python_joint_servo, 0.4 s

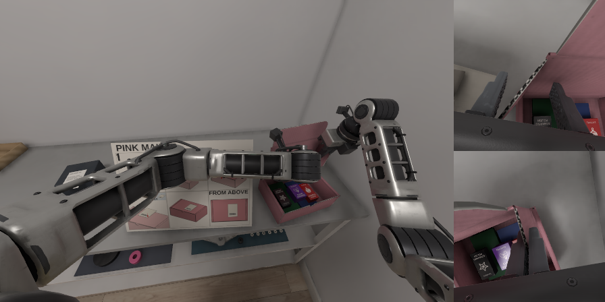R joints 44 17 -10 84 26 -106 -6, 571 -254 175, 30 9 -95, 29 -96 0, 2. L joints 66 -4 -85 84 21 -102 96, 499 -63 163, 67 20 -71, 29 -96 0, 56. Torso joints 465. Base. Head 10 42. Camera 123 15 544, 73 13 -67, 17 -98 0
right.servo_j([0.765, 0.300, -0.180, 1.459, 0.458, -1.852, -0.111])
right.gripper.move(0.002)
left.servo_j([1.155, -0.070, -1.480, 1.467, 0.370, -1.775, 1.682])
left.gripper.move(0.056)
torso.move(0.465)
base.move(0.000, 0.000, 0.000)
head.move(0.175, 0.733)

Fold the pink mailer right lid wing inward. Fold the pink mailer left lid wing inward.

right.servo_j([0.765, 0.300, -0.180, 1.461, 0.458, -1.852, -0.111])
right.gripper.move(0.000)
left.servo_j([1.128, -0.112, -1.492, 1.513, 0.351, -1.855, 1.724])
left.gripper.move(0.070)
head.move(0.173, 0.732)
